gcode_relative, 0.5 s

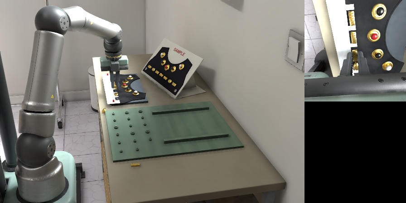R 325 428 45, 0 0 -100, 100 0 0, 10. Camera 213 -959 671, 17 87 -45, 98 -19 0

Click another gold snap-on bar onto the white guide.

G91 G1 X0.4 Y-0.2 Z-19.7 A0.0 B0.0 C0.0 S0.1
